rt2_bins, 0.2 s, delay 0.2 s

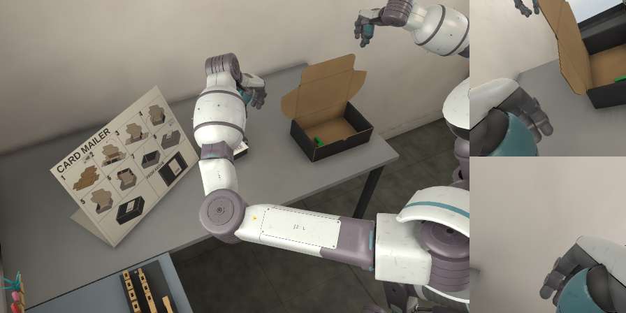R 708 -550 212, 13 -11 -98, 76 -63 17, 24, tips 22 36 153, 30 80 154, 5 81 154. L 801 -13 146, 0 0 -100, -6 100 0, 50, tips 21 -23 153, 29 -93 155, 6 -93 155. Base. Camera 125 790 1081, 45 -48 -75, -73 -68 0

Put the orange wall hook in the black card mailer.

0 128 128 128 128 128 128 203 128 128 128 128 128 128 128 128 128 165 120 112 129 130 137 148 128 128 128 128 128 128 128 128 128 128 128 128
